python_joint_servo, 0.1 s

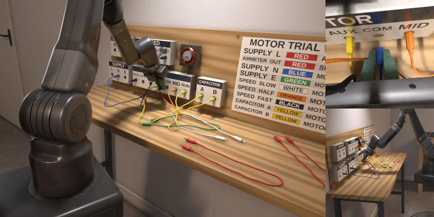R joints -40 36 97 -44 18 61, 573 309 915, 54 18 -82, 31 -95 0, 11. Torso joints 396. Base. Camera -32 -545 1187, 55 76 -34, 82 -57 5
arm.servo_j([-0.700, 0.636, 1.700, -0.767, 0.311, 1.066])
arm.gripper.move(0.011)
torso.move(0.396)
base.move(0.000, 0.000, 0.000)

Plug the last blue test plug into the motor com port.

arm.servo_j([-0.700, 0.638, 1.699, -0.768, 0.313, 1.067])
arm.gripper.move(0.000)
